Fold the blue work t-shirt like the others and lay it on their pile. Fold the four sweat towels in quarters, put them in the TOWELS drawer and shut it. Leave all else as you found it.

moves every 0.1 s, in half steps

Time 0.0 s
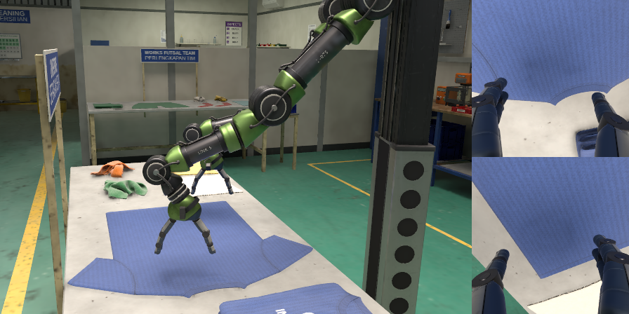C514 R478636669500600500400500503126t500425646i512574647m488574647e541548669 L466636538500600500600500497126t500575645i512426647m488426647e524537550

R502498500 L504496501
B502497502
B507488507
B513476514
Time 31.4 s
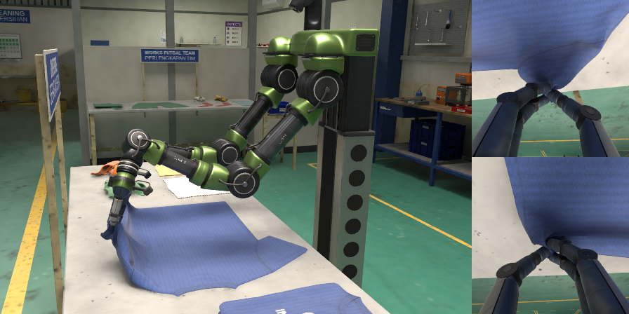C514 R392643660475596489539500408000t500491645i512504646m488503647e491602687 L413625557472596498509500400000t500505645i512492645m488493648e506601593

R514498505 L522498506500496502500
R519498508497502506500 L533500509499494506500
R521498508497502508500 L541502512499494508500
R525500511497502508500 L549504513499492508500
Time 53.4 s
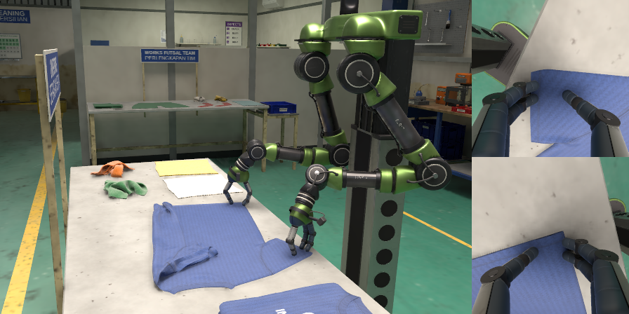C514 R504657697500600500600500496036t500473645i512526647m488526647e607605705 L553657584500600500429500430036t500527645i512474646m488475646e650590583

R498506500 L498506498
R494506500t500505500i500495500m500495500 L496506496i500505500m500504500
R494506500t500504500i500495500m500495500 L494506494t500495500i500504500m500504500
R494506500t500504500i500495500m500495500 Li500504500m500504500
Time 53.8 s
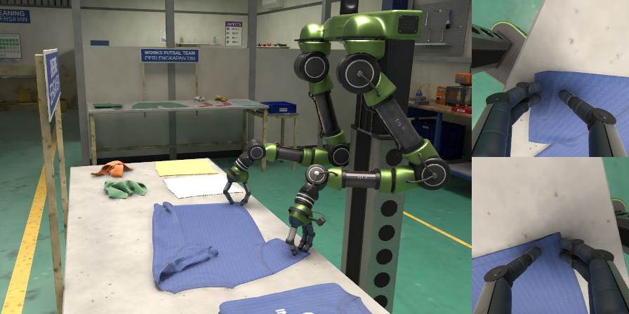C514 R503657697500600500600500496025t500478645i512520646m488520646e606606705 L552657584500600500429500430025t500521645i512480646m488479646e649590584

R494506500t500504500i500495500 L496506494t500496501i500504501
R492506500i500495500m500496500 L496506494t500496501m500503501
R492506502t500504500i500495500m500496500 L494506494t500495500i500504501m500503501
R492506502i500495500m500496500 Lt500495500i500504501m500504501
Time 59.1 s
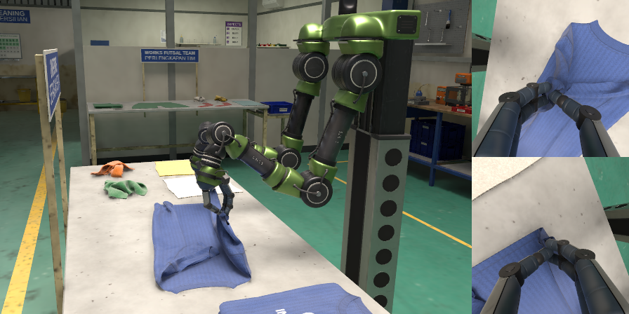C514 R476641694537593506592465481000t500496643i512502646m488500645e553609699 L489622572530595505422528445000t500505645i512493645m488493646e561607589

R474512494503500488500 L432528490505504486500
R474514494503500488500 L434532490505504486500
R476516497503500488500 L438538490505504484500
R478518497503500486500 L442542492503504484500
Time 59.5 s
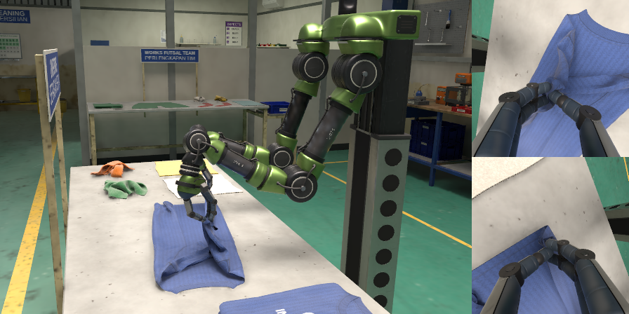C514 R471643693544590507589458480000t500496643i512502646m488500645e545607697 L478627571540592507423537447000t500505645i512493645m488493646e549602587

R480520497501500486500 L446546493503504484500
R482520497501500488500 L450550493505504486500
R482520497503502488500 L456550493505504486500
R484520497503502490500 L460550494505504488500
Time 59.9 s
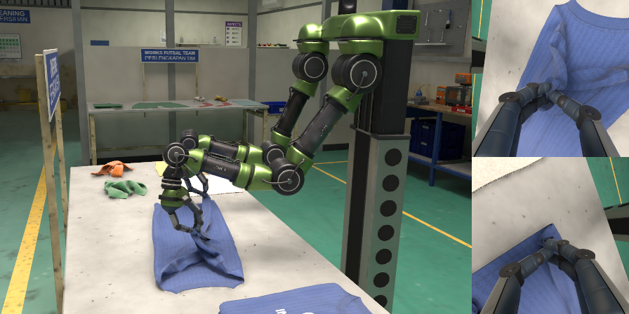C514 R467647692551586508585451479000t500496643i512502646m488500645e538605696 L469636569549587508427546450000t500505645i512493645m488492646e539596585

R488520497503500490500 L466546496503504488500
R490520497501500490500 L472544496503502490500
R492518500500500492500 L478540497503502490500
R492516500500500492500 L482538497502502492500
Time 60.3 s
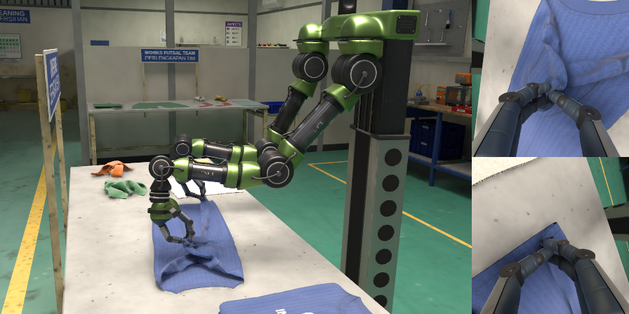C514 R465650692557582509581446479000t500496643i512502646m488500645e534602696 L463644569556583509430553453000t500505645i512493645m488492646e531590584

R494514500502500494500 L484534497502502492500m500519490
R496514500502500494500 L486530497502502494500
R496512500 L490526499502502494500
R498510500500500496500 L492522500
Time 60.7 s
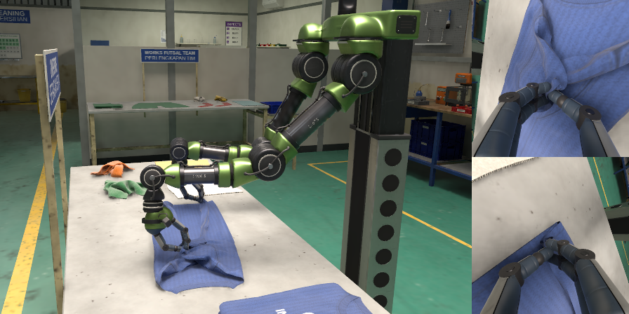C514 R464653692560580510579443478000t500496643i512502646m488500645e531601695 L460650568560580510432557454000t500505645i512493645m488492646e524584583

L496514500500502498500
R502502500
hold
hold
hold
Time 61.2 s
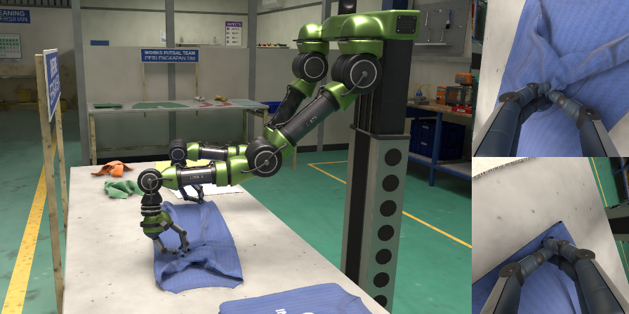C514 R464654692561579510579442478000t500496643i512502646m488500645e530601695 L460652568561579509432558455000t500505645i512493645m488492646e522582583

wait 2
R502498500 L504496500
L506496500
hold
R504498500
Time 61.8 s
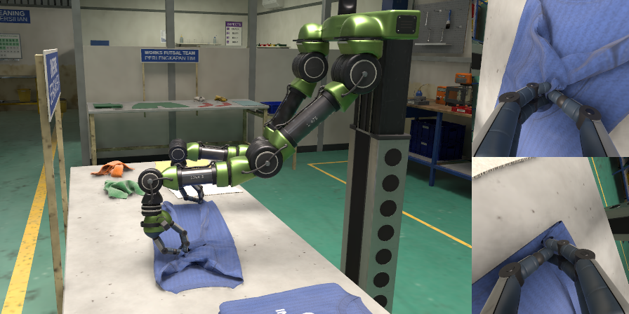C514 R464654692561579510579442478000t500496643i512502646m488500645e530601695 L460652568561579509432558455000t500505645i512493645m488492646e523582583

hold
hold
hold
R498498500 L496500494
R496500498 L491500487
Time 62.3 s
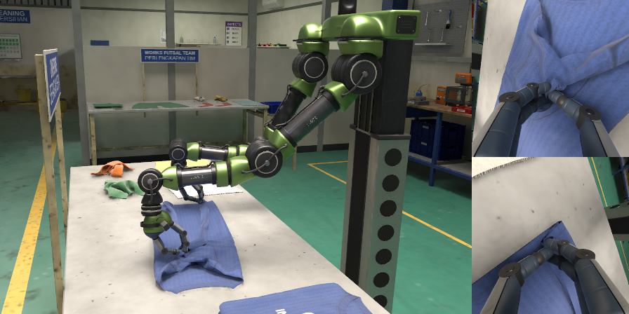C514 R464654692561579510579442478000t500496643i512502646m488500645e530601695 L459652568561579509432558455000t500505645i512493645m488492646e523582583

R494500498 L485502483
R494500498 L487502483
L491500487
R498498500
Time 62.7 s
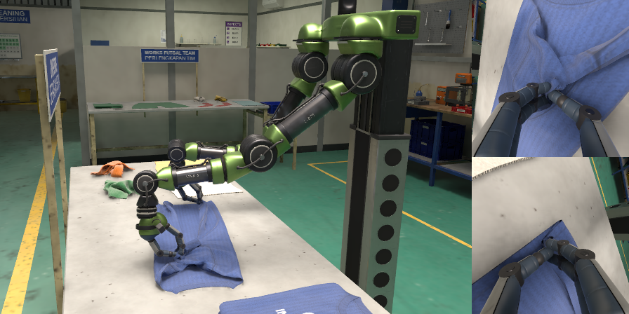C514 R463654691561579510579442478000t500496643i512502646m488500645e529600695 L457652565561579509432558455000t500505645i512493645m488492646e518577581

hold
hold
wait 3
R500498500t500517490i500484491m500488493 L502498500t500480488i500515493m500516492
R498498500t500500497i500501497m500504498 Lt500498496i500500498m500501497
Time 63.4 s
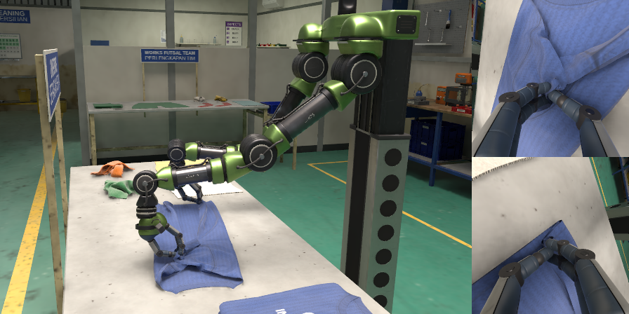C514 R462654691561579510579442478000t500496643i512502646m488500645e529600695 L457652565561579509432558455000t500505645i512493645m488492646e518577581

Rt500482502i500521501m500517501 L500498500t500519500i500483501m500484500
R498500500t500478503i500527501m500523502 Lt500524501i500478501m500478501
R498498500t500471503i500528500m500523502 L500496500t500526502i500477502m500477502
R496498500t500483501i500516500m500518501 L500496500t500514501i500488501m500487501
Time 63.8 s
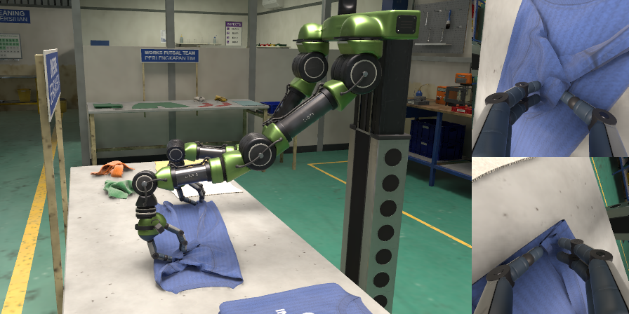C514 R462654691561579510579442478028t500477645i512524647m488520646e528599695 L456652565561579509432558455035t500526645i512474647m488474647e517576581

R494496500t500491500i500506500 L500494500m500495500
R492496500t500493500 L498492500
R488492499t500493501 L494490500
R484486497 L492484500t500502501
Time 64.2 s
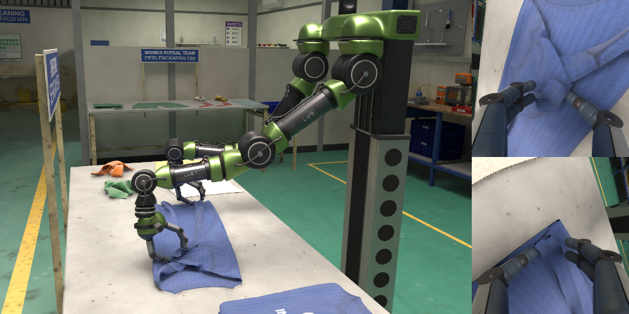C514 R460653691560579510579442478044t500470645i512530647m488530646e526598695 L456651565561579509432558455044t500531645i512470647m488470647e516574581

R482478497t500495501 L492476500t500501500
R484472497 L494470500
R488462497t500501500 L496462500t500499500
R494456500t500503500 L500456500
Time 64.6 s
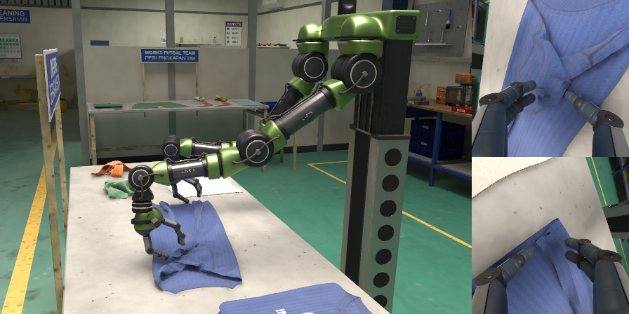C514 R457649690561579510579442478048t500465646i512530647m488530646e523597694 L454647564561579509432558455045t500532645i512470647m488470647e516573581

R500452500 L504450500
R508450502 L508448500
R514452503 L510450501
R518456503t500501500 L512456503
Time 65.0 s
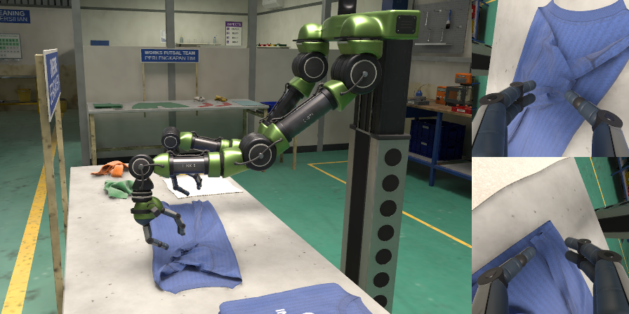C514 R457640691560579510579443478045t500468646i512530647m488530646e523597694 L454639564560579509432557455045t500531646i512470647m488470647e518576581

R514470503 L510470503
R510484501
R504494500 L504494500
hold
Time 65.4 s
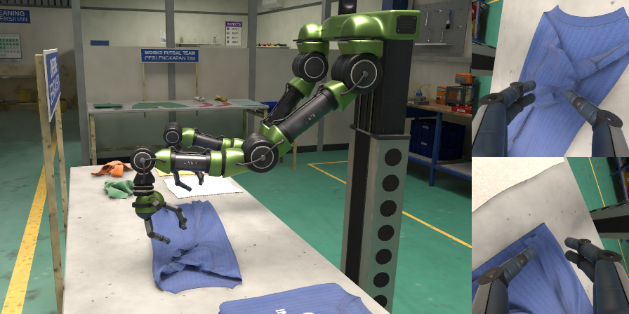C514 R459637691560579510579443478045t500469646i512530647m488530646e524597694 L455635565561579509432558455045t500531646i512470647m488470647e519578581

hold
R502494500 L504494500
R502482500e494480500 L504480500e494476500
R502464500e494460500 L504462500e494458500
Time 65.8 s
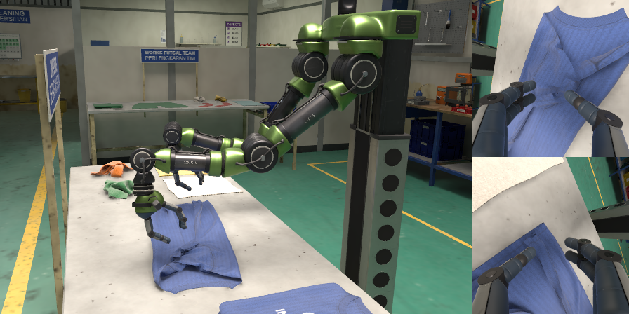C514 R459636691561579510579442478045t500469646i512530647m488530646e524597694 L455635565561579509432558455045t500531646i512470647m488470647e519577581

R502446500e494444500 L502444500e494440500
R504436500e494440500 L502434500e494436500
R504432500e494440500 L502432500e494438500
R502438500e494442500 L502438500e494440500
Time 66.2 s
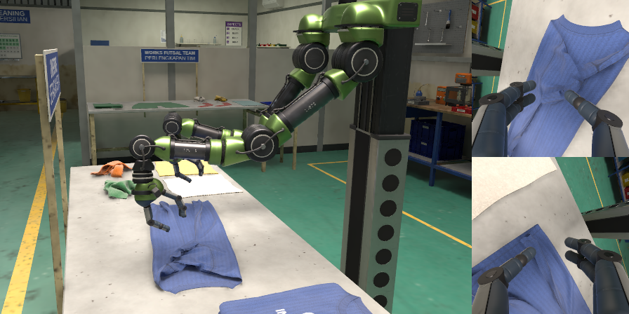C514 R459626691561579510579442478045t500469646i512530647m488530646e524587694 L455624564561579509432558455045t500531646i512470647m488470647e519568581

R502446500e494444500 L504446500e494440500
R502458500e496444500 L504460500e494440500
L504476502
hold
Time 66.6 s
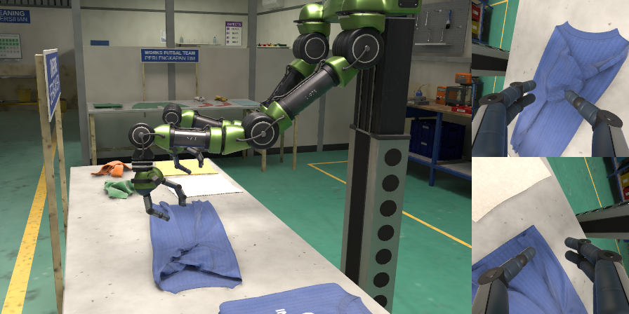C514 R459618691560579510579442478045t500469646i512530647m488530646e524579694 L455617564561579509432558455045t500531646i512470647m488470647e519559581

hold
hold
hold
hold
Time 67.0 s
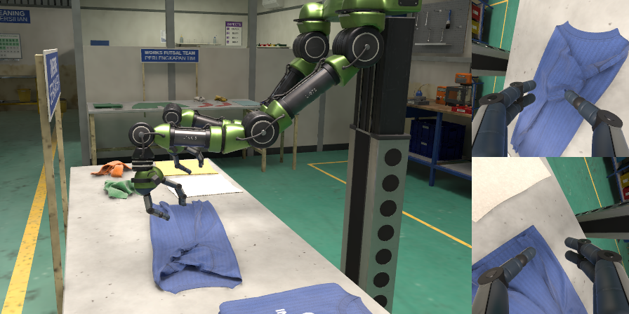C514 R459618691561579510579442478045t500469646i512530647m488530646e524578694 L455617565561579509432558455045t500531646i512470647m488470647e519559581

hold
B500497503
B499489511
B499478523
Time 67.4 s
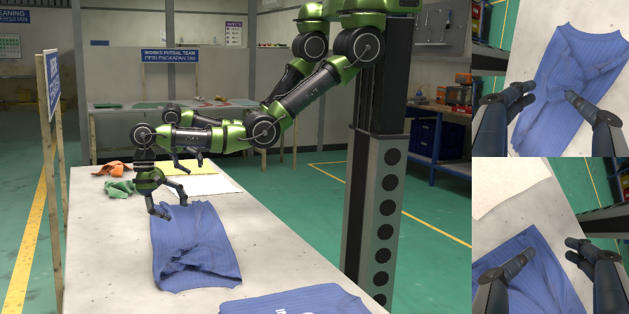C514 R458618690560579511579442480045t500469646i512530647m488530646e523578695 L457617564561579511433558454045t500531646i512470647m488470647e520559582

B499467536
L501494508 B499457546
B499448555
B499442562
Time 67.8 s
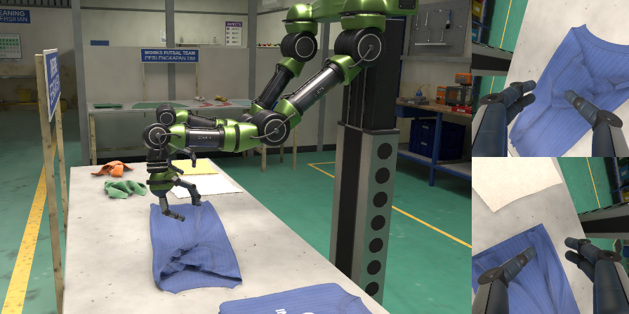C514 R451618688558579520581442492045t500469646i512530647m488530646e515578702 L468616563558579519440558444045t500531646i512470647m488470647e527559589

B500438566
B500436568
B500437568
B500440565
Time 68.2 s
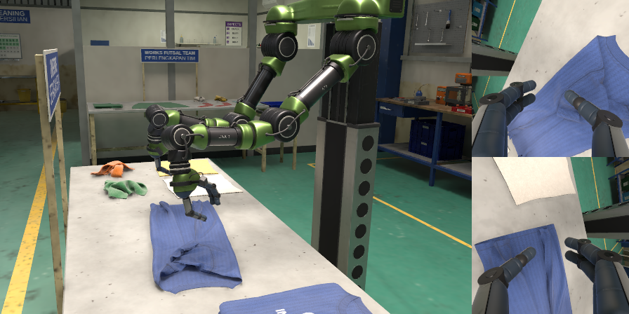C514 R441618684553579531581442508045t500469646i512530647m488530646e501578710 L483616565553579531453558433045t500531646i512470647m488470647e535559602

B500445559
B499452552
R503498499 B499460543
B499470532
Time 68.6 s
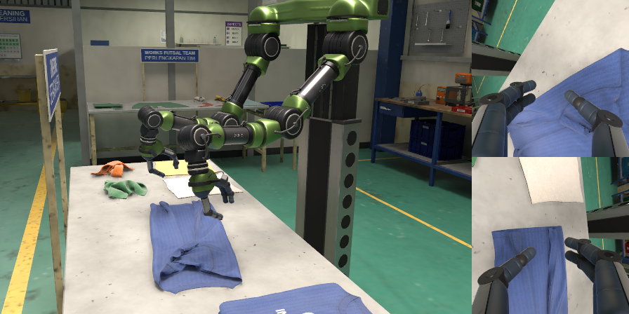C514 R434618680548579538579442520045t500469646i512530647m488530646e490578714 L493616568548579538463558427045t500531646i512470647m488470647e540559613

B499482520
hold
hold
hold
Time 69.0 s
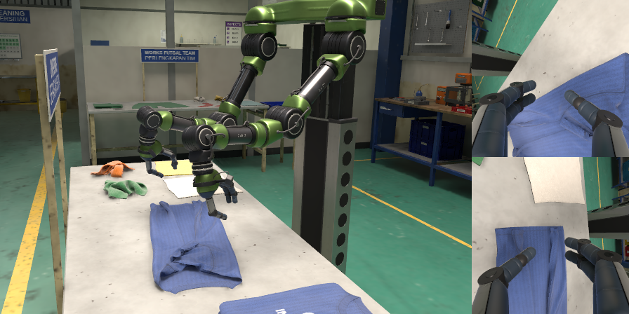C514 R433618678547579540579442522045t500469646i512530647m488530646e487578715 L495617568547579539465558426045t500531646i512470647m488470647e541559615

hold
hold
hold
hold
